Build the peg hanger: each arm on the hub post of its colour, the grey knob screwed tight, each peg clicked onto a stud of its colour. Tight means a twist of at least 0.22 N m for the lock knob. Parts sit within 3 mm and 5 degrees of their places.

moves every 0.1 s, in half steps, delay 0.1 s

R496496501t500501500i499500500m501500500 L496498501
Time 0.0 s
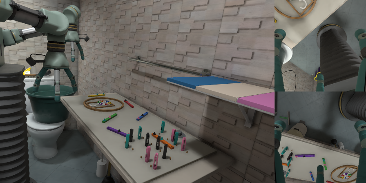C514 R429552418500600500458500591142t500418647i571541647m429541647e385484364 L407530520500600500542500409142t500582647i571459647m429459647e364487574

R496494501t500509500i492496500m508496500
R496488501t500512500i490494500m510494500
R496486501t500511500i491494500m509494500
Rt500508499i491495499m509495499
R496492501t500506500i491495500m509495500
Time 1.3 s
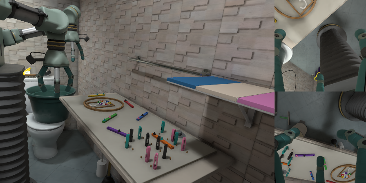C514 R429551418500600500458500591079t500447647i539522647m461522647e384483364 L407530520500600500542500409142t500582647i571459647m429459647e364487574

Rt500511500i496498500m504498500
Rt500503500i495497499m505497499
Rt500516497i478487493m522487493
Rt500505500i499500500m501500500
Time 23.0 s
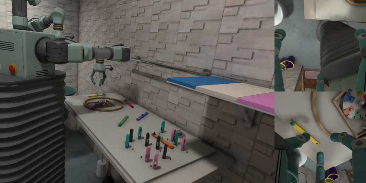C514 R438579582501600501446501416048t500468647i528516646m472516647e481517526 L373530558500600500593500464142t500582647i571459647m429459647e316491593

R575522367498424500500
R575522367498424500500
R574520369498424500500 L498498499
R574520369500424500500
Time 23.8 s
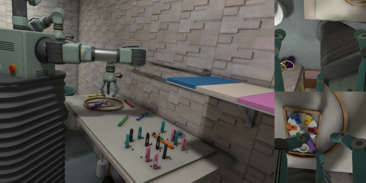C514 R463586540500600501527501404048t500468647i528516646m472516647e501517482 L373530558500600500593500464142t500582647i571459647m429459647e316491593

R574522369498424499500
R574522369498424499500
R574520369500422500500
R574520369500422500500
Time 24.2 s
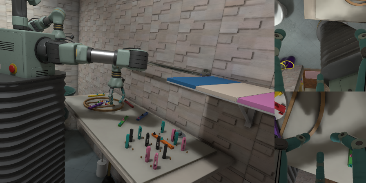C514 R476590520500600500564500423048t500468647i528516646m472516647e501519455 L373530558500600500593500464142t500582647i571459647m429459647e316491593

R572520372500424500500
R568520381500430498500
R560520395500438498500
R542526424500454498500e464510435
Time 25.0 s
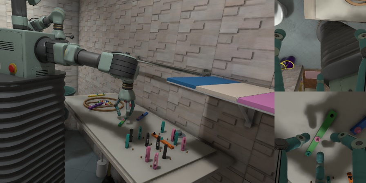C514 R493598490500600501597501475048t500468647i528516646m472516647e489523421 L373530558500600500593500464142t500582647i571459647m429459647e316491593

hold
hold
hold
hold
hold
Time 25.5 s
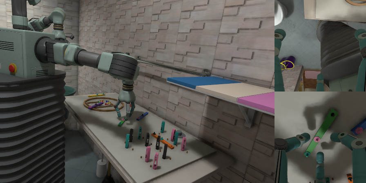C514 R493599490500600501597501475048t500468647i528516646m472516647e489523421 L373530558500600500593500464142t500582647i571459647m429459647e316491593

R497496503
hold
hold
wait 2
R495516497t500505500i496498500m504497500
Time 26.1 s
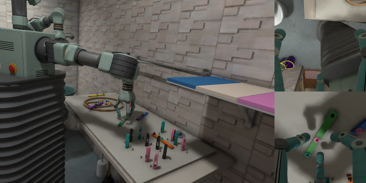C514 R493599490500600500597501475048t500468647i528516646m472516647e490523422 L373530559500600500593500464142t500582647i571459647m429459647e316491593

R495532495500500498500
R495536495t500505500i496498500m505498500
R495526497t500505500i496498500m505498500
Rt500505500i496498500m505498500
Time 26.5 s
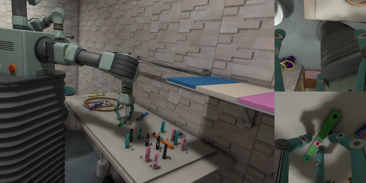C514 R493604490500600500597500475039t500473647i524514646m476514647e490523422 L373530559500600500593500464142t500582647i571459647m429459647e316491593

Rt500505500i496498500m504497500
Rt500505500i496498500m504497500
Rt500505500i496498500m505497500
Rt500505500i496498500m505496500
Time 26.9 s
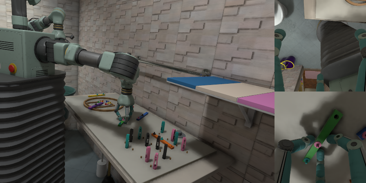C514 R493605489500600500597500475028t500480647i519511646m480513647e490523423 L373530558500600500593500464142t500582647i571459647m429459647e316491593

Rt500506500i496497500m505496499
Rt500501500i500499500m506496499
hold
Rm506496499
R498498500m507495499
R496482501
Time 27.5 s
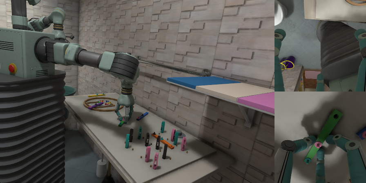C514 R493604489500600500597499475026t500481647i518511647m481512648e490523423 L373530558500600500593500464142t500582647i571459647m429459647e316491593

R495466503500502502500m507495499
R490452511500506500500t500503498i498499499m503498498
R483452523500512500500t500506497i495497498m504497497
R467462543500522500500
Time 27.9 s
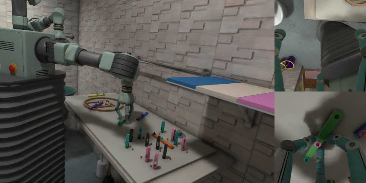C514 R492600491500600500596500474022t500481647i518511646m485510647e490523423 L373530559500600500593500464142t500582647i571459647m429459647e316491593

R451474563500532500500m503496498
R435480583500542500500t500505499i498497499
R423484598500550500500
R414482605500554500500
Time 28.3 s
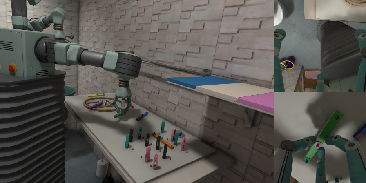C514 R485596501500600500590500457020t500482647i516510646m486510647e496522436 L373530558500600500593500464142t500582647i571459647m429459647e316491593

R406482605500556500500
R403482601502558500500
R400482600502558500500e518486662 Le502502500
R398482598502558500500
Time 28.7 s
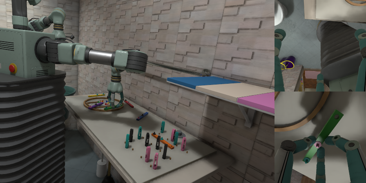C514 R473594516500600499576499435020t500482647i516510646m486510647e501520453 L373530559500600500593500464142t500582647i571459647m429459647e316491593

R395482597500558500500i499496499m502495499
R393480593500560500500
R390482590500560502500
R387482588502558501500
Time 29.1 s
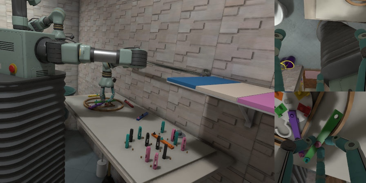C514 R457592531501600499552499415020t500481648i516510646m486509647e501519480 L373530559500600500593500464142t500582647i571459647m429459647e316491593

R388482582502556500500
R398484571502550500500
R413490558500544500500
R435508540500532502500
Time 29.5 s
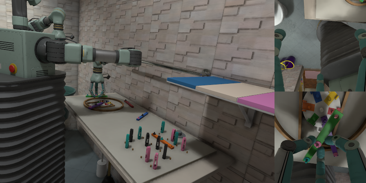C514 R440589545500600500524500403020t500481648i516510646m486509647e495520503 L373530559500600500593500464142t500582647i571459647m429459647e316491593

R457528527500520502500
R477542514500510500500
R489546505
R496534501502502500500
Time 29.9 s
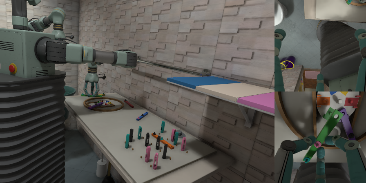C514 R431592551500600499510500400020t500481648i516510646m486509647e490524513 L373530559500600500593500464142t500582647i571459647m429459647e316491593

hold
R498504499
hold
hold
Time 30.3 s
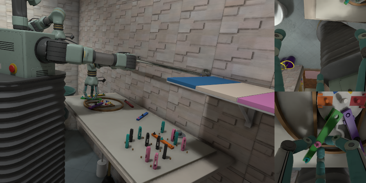C514 R431597551500600500509500400020t500481648i516510646m486509647e489527514 L373530559500600500593500464142t500582647i571459647m429459647e316491593

hold
R498500499504500501500
R497502497507498504500
R497504497t500506497i500497499m501496498e505506488
R498506499e504504493
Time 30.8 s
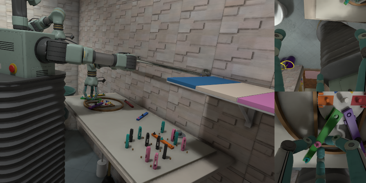C514 R431597551498600503509503400020t500481648i516510646m486509647e490528512 L373530559500600500593500464142t500582647i571459647m429459647e316491593

R500510498e500500500
R498512500e500508500
R498516499e500510500
R498518499
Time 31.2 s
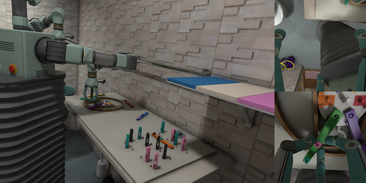C514 R431599551498600503509504401020t500481647i516510646m486509646e490528512 L373530559500600500593500464142t500582647i571459647m429459647e316491593

hold
hold
R498500499502500500500
hold
